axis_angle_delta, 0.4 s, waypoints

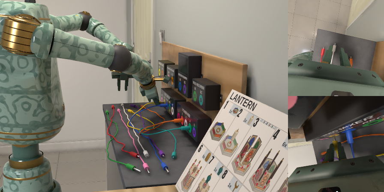R 550 197 69, 41 50 -76, 1 -84 -55, 12. L 417 400 99, 0 43 -90, 100 -1 0, 23. Base. Camera 230 -1344 442, 16 96 -21, 99 -17 0

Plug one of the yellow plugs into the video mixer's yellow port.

right position: 2.1 -0.3 0.1; rotation: 0.28 -0.96 0.00 1.1; gripper: 0.0
left position: 0.1 0.0 0.0
base: 0.0 0.0 0.0
